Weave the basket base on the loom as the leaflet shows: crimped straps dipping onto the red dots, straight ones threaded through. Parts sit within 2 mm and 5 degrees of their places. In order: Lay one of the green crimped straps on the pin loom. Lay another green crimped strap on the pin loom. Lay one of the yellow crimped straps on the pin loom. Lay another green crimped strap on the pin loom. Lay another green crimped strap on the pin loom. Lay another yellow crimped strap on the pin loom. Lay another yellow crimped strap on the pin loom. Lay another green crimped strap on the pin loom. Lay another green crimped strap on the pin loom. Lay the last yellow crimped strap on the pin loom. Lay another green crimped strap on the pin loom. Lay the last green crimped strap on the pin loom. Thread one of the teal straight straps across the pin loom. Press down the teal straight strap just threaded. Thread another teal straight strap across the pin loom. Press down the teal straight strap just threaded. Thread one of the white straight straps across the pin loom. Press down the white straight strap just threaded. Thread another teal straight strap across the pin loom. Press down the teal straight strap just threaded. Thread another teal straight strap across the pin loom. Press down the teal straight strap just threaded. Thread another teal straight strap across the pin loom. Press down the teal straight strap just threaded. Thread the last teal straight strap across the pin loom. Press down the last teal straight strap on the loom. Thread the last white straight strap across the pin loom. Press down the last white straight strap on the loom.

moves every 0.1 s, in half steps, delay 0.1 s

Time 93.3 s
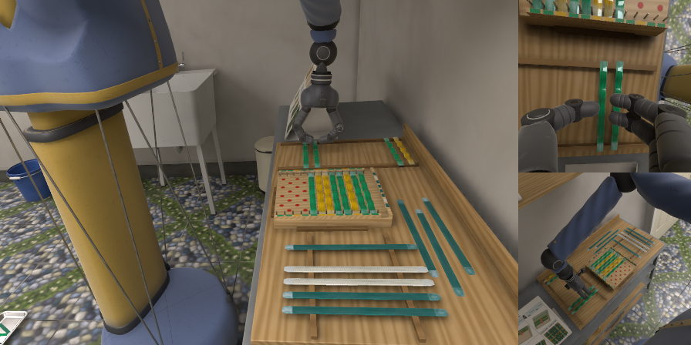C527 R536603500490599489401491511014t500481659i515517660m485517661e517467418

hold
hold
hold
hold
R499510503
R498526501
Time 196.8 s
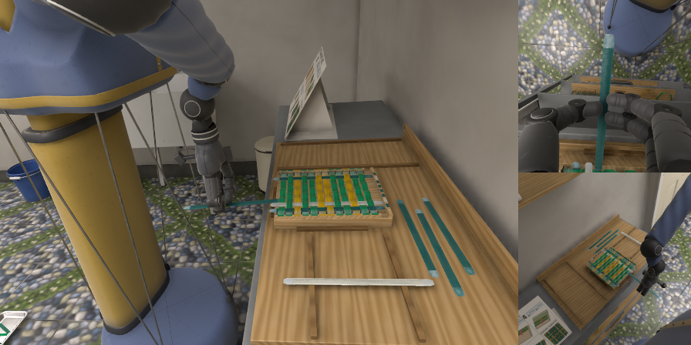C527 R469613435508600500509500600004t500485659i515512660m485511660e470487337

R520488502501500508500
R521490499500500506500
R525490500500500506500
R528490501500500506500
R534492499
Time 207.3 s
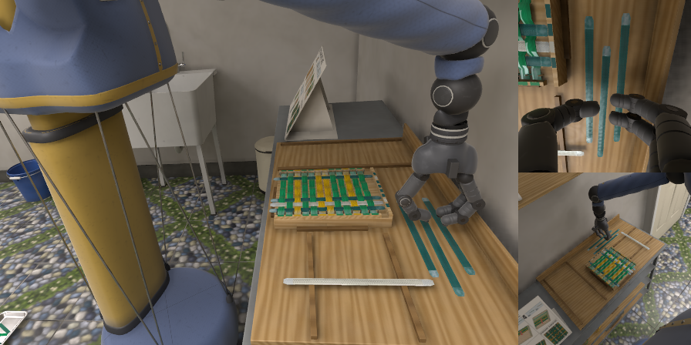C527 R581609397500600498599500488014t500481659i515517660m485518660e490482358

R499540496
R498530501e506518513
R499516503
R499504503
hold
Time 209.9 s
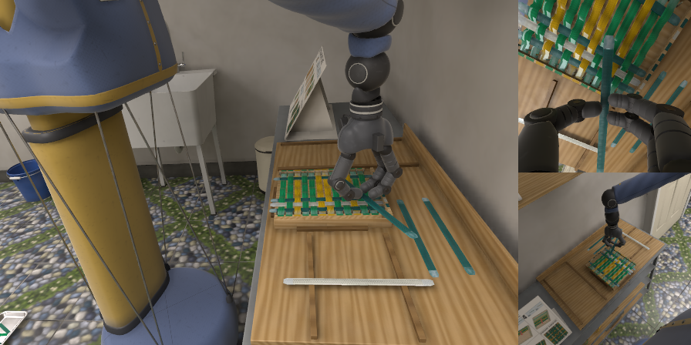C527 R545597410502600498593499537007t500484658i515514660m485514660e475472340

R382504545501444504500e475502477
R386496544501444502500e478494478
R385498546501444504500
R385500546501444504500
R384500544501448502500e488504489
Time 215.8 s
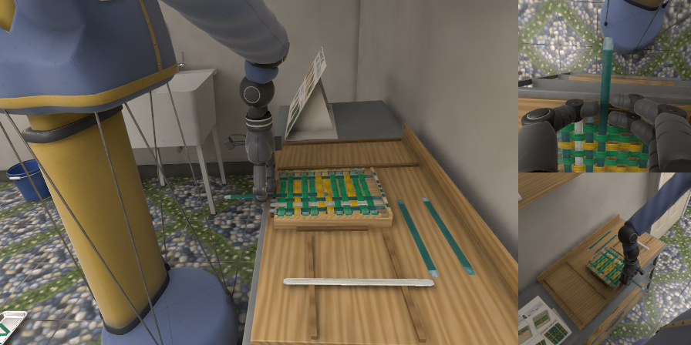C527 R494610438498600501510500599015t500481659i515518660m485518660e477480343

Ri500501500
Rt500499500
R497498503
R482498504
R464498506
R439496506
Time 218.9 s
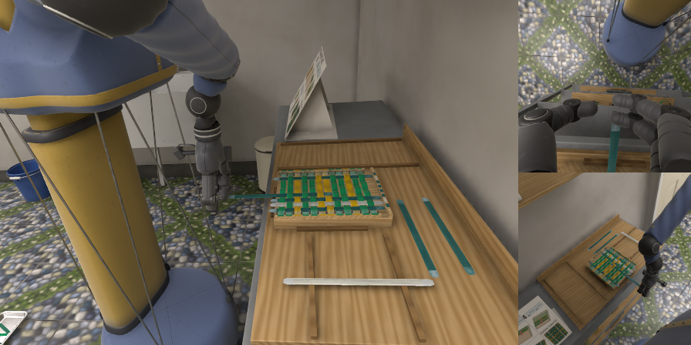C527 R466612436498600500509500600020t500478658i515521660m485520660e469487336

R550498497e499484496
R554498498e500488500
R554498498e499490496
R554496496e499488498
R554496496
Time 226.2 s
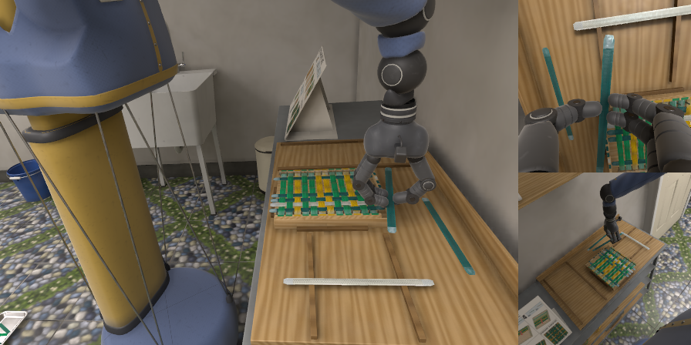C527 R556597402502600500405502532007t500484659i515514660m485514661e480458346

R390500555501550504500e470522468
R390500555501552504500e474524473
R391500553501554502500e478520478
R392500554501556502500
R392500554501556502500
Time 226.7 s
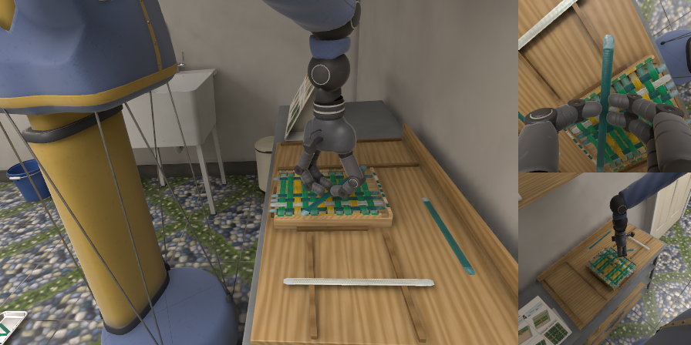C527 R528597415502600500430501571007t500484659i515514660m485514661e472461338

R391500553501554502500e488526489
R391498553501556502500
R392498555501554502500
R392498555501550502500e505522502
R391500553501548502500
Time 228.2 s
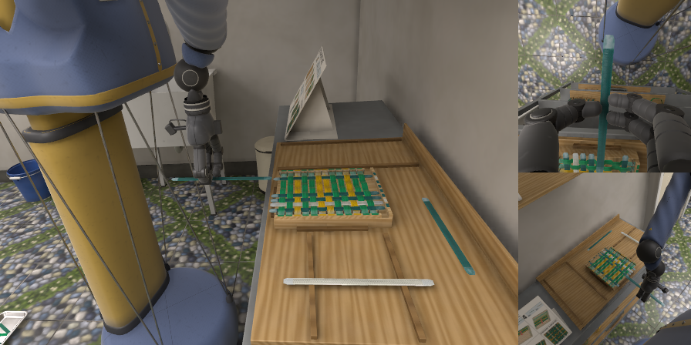C527 R460601447501600499511501599007t500484659i515514660m485514661e484480350

R499498503
hold
hold
hold
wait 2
R499508503499500498500
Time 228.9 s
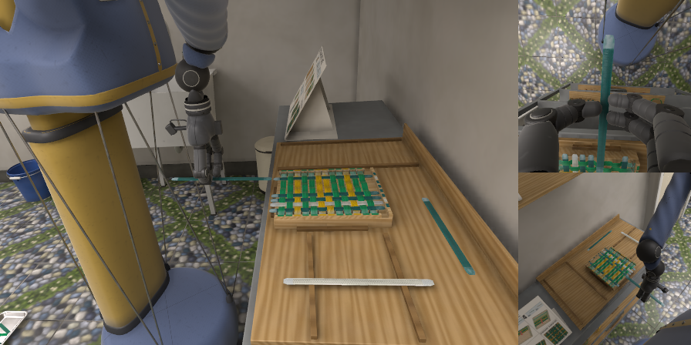C527 R460601447500600500511500599007t500484659i515514660m485514661e484480350

R498522501498500494500
R498534501499500492500
R498536501499498492500
R498530501498498494500
R501522502498500494500
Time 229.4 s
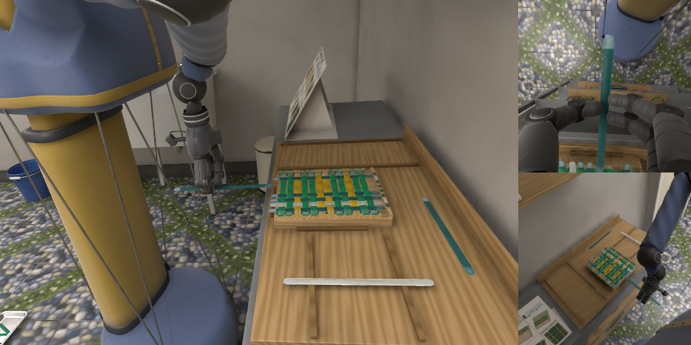C527 R460608447505600499510500600007t500484659i515514660m485514661e483487350

R505514502m500496497
R509512501
R511510500499500498500
R511508500
R511506502501500497500
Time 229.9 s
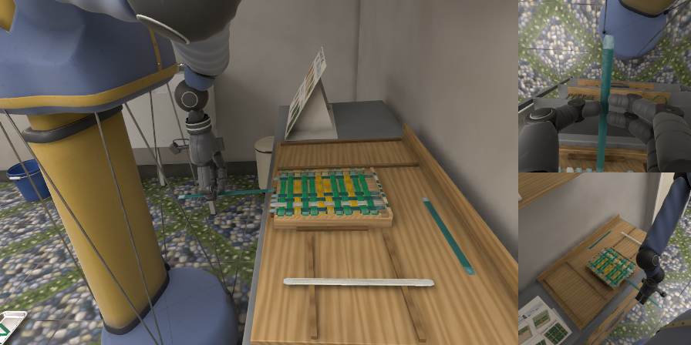C527 R463612447508600498510501599007t500484659i515514660m485514660e482491351

R511504502
R511500502
R513498502499500498500
R515496501
R515496501
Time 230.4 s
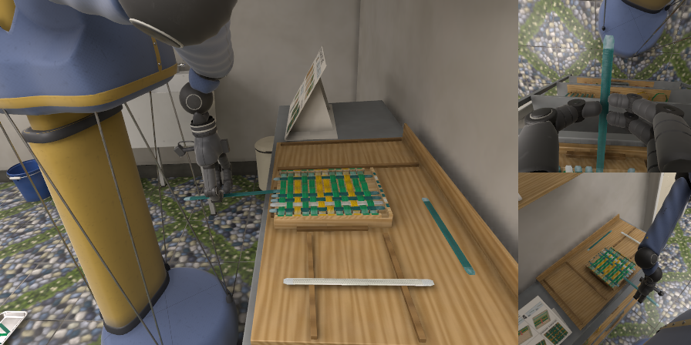C527 R466613446509600499510500600007t500484659i515514660m485514660e481492349

R517496500
R517496500e494488494
R517494500501500502500
R518490502500500506500
R520488502501500508500
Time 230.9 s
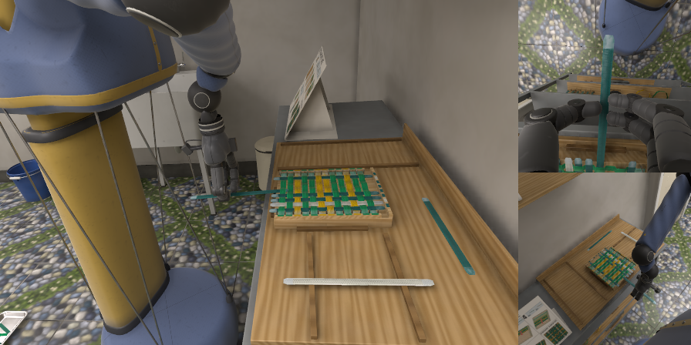C527 R471612446508600499510500600007t500484659i515514660m485514660e481489348

R522488501500500506500
R523488500500500506500
R528490501502500506500
R534492499501500504500
R537494498
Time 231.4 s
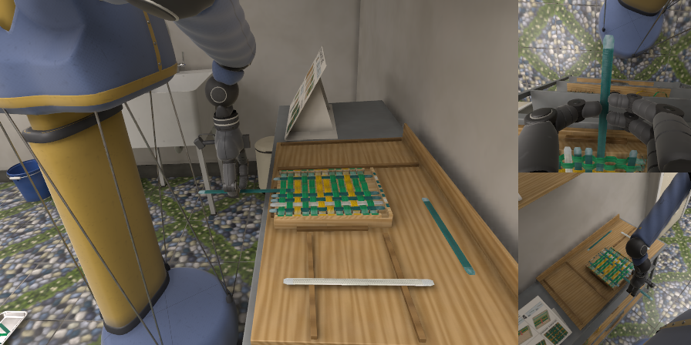C527 R478610445501600500510500600007t500484659i515514660m485514660e480485347

R544496499501500502500
R548496498e499484498
R548498498e501488502
R548496498e500488500
R540496499499500498500e497496499
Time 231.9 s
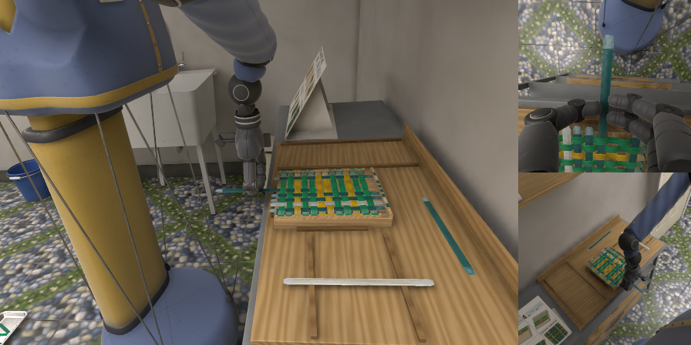C527 R490610444500600500510500600007t500484659i515514660m485514660e481482347

R532498500e497502499
R522498501e497500497
R513498500
hold
R501498502
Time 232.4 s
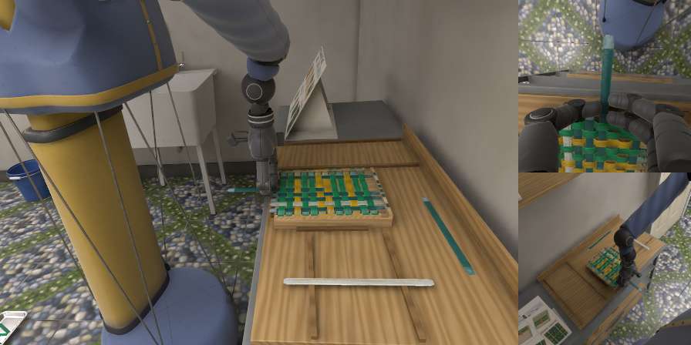C527 R497610444500600500510500600007t500484659i515514660m485514660e481481348

hold
hold
Rt500503498m500497499
Rt500501500i500499500m500499500
Rt500499500i500501500m500501500
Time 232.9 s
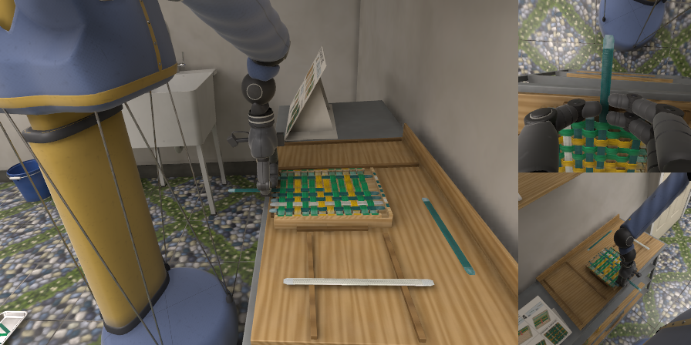C527 R497610444501600500510500600007t500484659i515514660m485514660e481481348

Rt500497500i500502500m500502500
Rt500496500i500504500m500504500
Rt500494500i500506500m500506500
Rt500496500
hold
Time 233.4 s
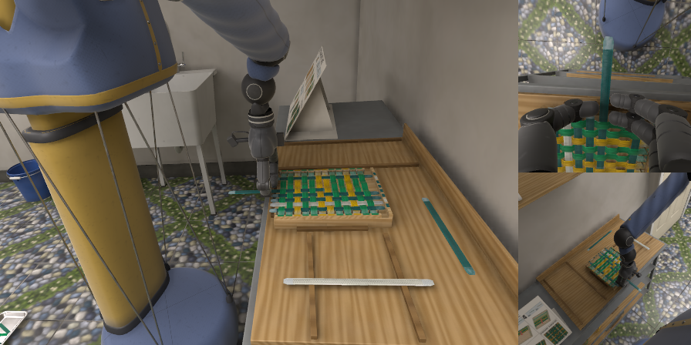C527 R497610444501600500510500600017t500479659i515518660m485518660e481481347

hold
hold
R495498504
R482498504
R464498506
R439496508
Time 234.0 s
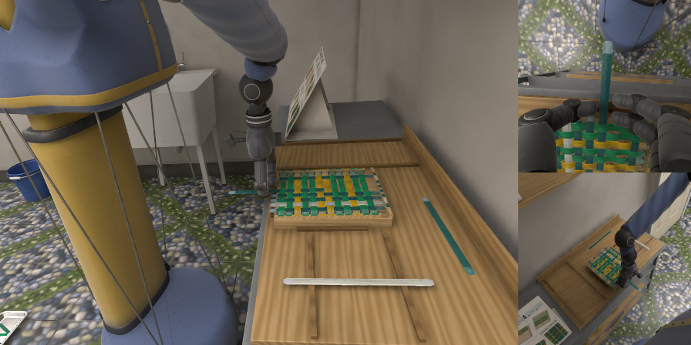C527 R494610444501600500510500600020t500478659i515521660m485520660e481481347

R420496509e492510494
R408496511e494512496
R404498510e495516498
R408498511
R419496509499500503500
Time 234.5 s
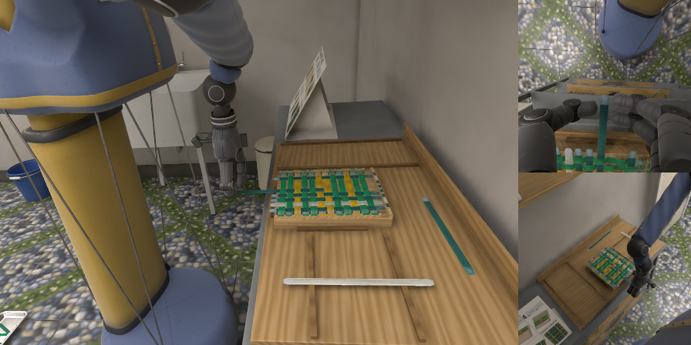C527 R473609446501600500510500600020t500478659i515521660m485520660e480484347

R439498508
R461500503
R482506489
R495512479
R500516475
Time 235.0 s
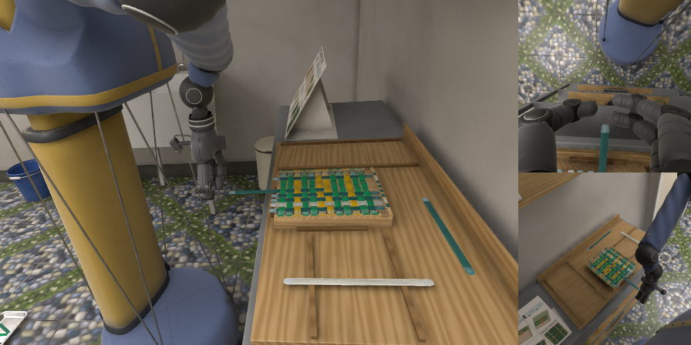C527 R461610445501600499510500600020t500478659i515521660m485520660e480489348

R501512478
R500506489
R499502498
hold
hold
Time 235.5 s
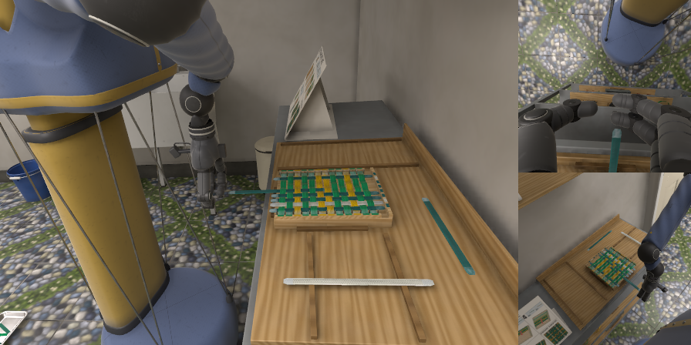C527 R462613441500600499510501600020t500478659i515521660m485520660e475490342

hold
R503496503
R508496504
R510498505
R510498503
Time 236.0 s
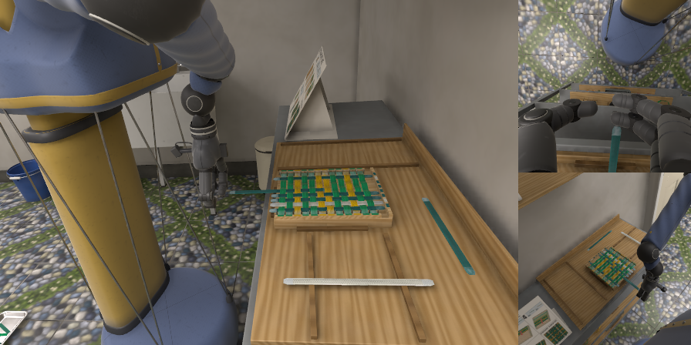C527 R463613441500600499510501600020t500478659i515521660m485520660e475490342

R513496502
R517494500
R525494500e495484491
R534496499
R542496498
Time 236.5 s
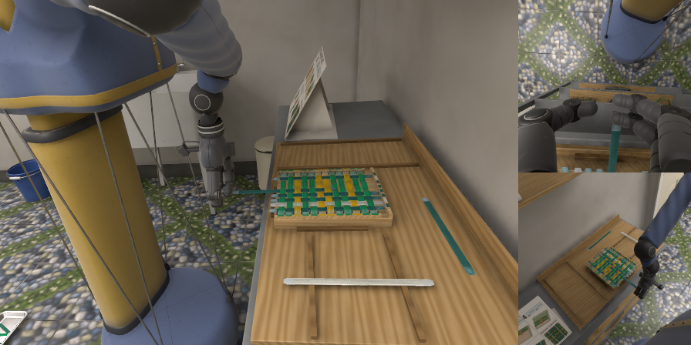C527 R468612441500600499510501600020t500478659i515521660m485520660e475488342

R546496499
R550496497
R549498496
R549498496
R548498498e499490498
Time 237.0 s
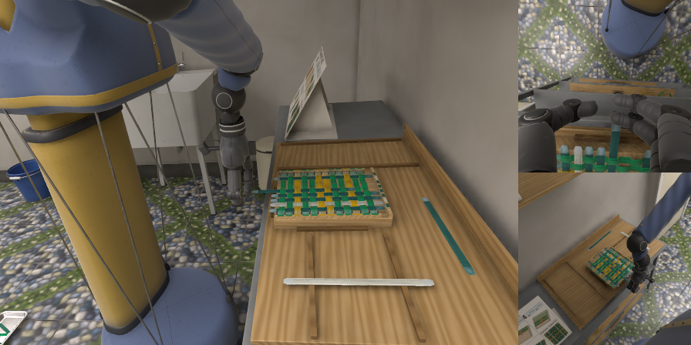C527 R481612439500600499510501600020t500478659i515521660m485520660e475485342

R548498498e501486497
R548498498
R538498500
R523498500
R511498500
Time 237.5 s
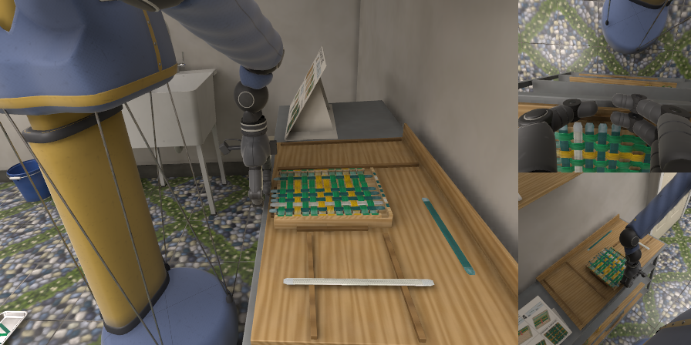C527 R492612438500600499510501600020t500478659i515521660m485520660e477483343

hold
hold
hold
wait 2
R495484504t500502500
R492468503t500504499i500498500m500498500
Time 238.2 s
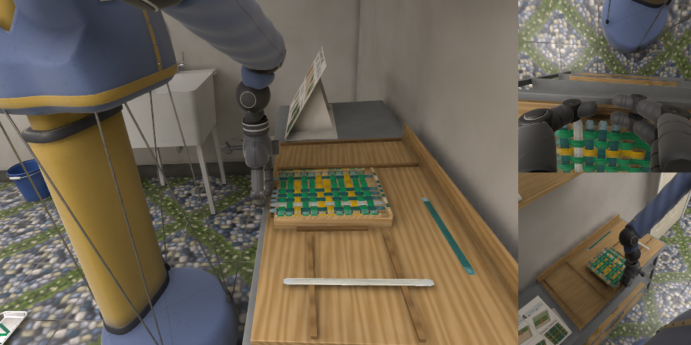C527 R493612438500600499510501600020t500478659i515521660m485520660e477483343

R511446494t500505498i500497499m500497499
R538436487500500500500t500504498e488448483
R572450475t500499500i500499500m500499500e488454485
R594474465t500500501i500499500m500499500e492468490
R605492461500500500500t500498501i500500501m500500501
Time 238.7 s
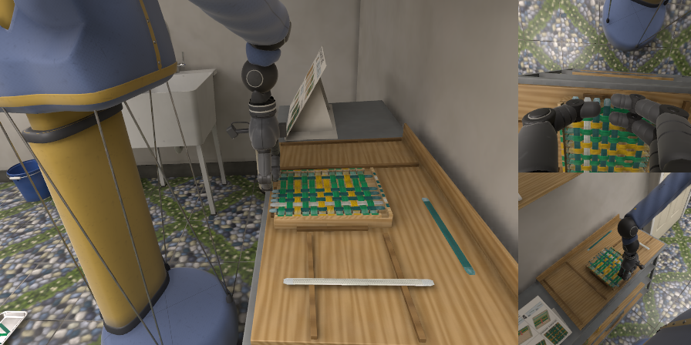C527 R501600435501600500510500600013t500483657i515518659m485518659e475473341

R607494461t500501500i500498500m500498500
R607494461t500500501i500499500m500500501e506490506
R605496461e512492511
R606496463e516496516
R605498461e519500517
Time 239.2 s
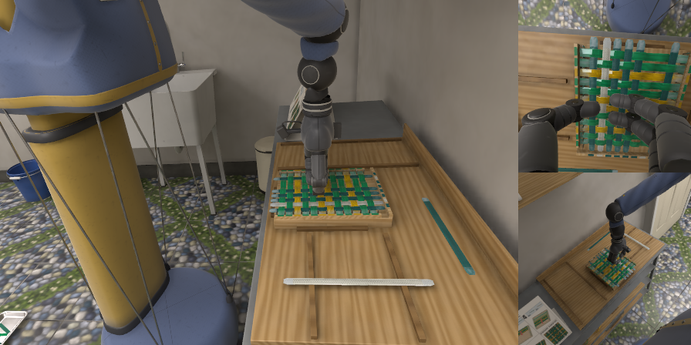C527 R529599424500600500510500600013t500482659i515517660m485517660e477469342

R607496461499498496500e522498520
R605498461e526502525
R607498461e530502532
R605498461e534506537
R607498461e537508540
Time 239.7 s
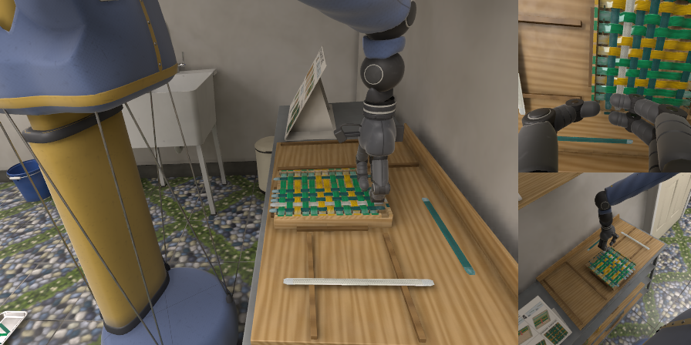C527 R557599413500600500509500600013t500482659i515517660m485517660e483468349

R603498462e540508548
R594504467
R583504471499500496500
R557504480
R532502489
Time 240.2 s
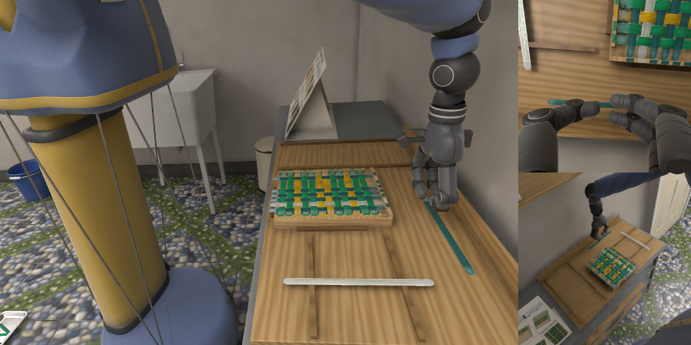C527 R583600403500600500509500600013t500482659i515517660m485517661e493471361

R514498497
R505498502499500498500
hold
R499498503
hold
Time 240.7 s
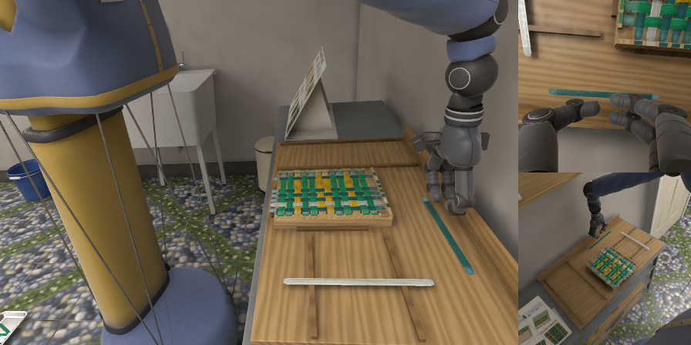C527 R588601401501600500509500600013t500482659i515517660m485517661e495472364

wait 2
R497508503
R498522505e509514514
R498540505
R499548504
R496554501
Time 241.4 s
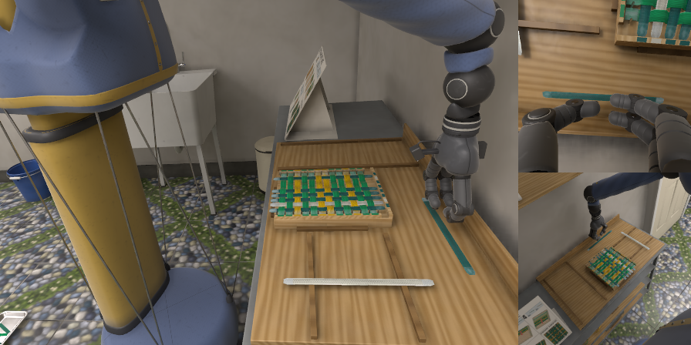C527 R588608401501600500509500600013t500482659i515517660m485517661e496474365

R498544501
R498534501
R499520503
hold
Rt500499500
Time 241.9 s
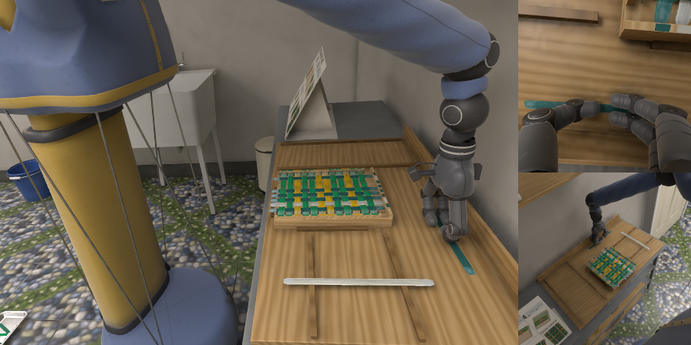C527 R588617401501600500509500600013t500482659i515517660m485517660e496481367

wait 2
R499502503
R497502503
R489502504m500501500
R477502506
R464502506
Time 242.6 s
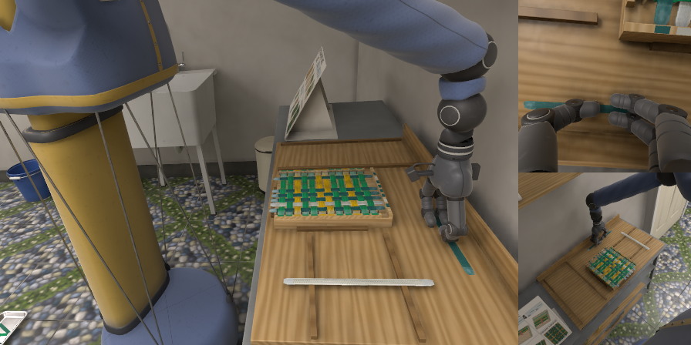C527 R587617401501600500509500600013t500482658i515517660m485517660e496481367

R457502504
R455502505m500501501
R458502506
R468502505t500499502e489500487
R478502503m500501502
